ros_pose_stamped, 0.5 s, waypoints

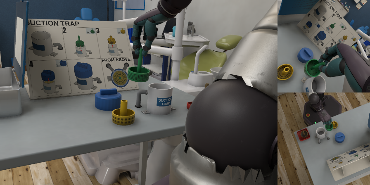R 494 -299 199, 13 -1 -99, 99 -4 13, 3, tips 14 38 125, 24 57 126, 6 56 125, -10 41 59, -22 40 54. Camera -52 284 312, 66 -70 -29, -72 -70 5
pose: {position: {x: 0.4942, y: -0.2986, z: 0.1995}, orientation: {x: 0.720, y: 0.691, z: 0.044, w: 0.049}}
gripper: {position: 0.0035}
thumb: {thumb_x: 0.0144, thumb_y: 0.0378, thumb_z: 0.1248}
index: {index_x: 0.0243, index_y: 0.0566, index_z: 0.1257}
middle: {middle_x: 0.0059, middle_y: 0.0559, middle_z: 0.1248}
ring: {ring_x: -0.0101, ring_y: 0.0415, ring_z: 0.0594}
little: {little_x: -0.0217, little_y: 0.0402, little_z: 0.0543}

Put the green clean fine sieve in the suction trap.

pose: {position: {x: 0.4608, y: -0.3685, z: 0.1826}, orientation: {x: 0.753, y: 0.652, z: 0.060, w: 0.066}}
gripper: {position: 0.0000}
thumb: {thumb_x: 0.0158, thumb_y: 0.0446, thumb_z: 0.1230}
index: {index_x: 0.0235, index_y: 0.0522, index_z: 0.1247}
middle: {middle_x: 0.0058, middle_y: 0.0544, middle_z: 0.1243}
ring: {ring_x: -0.0102, ring_y: 0.0416, ring_z: 0.0591}
little: {little_x: -0.0214, little_y: 0.0402, little_z: 0.0543}
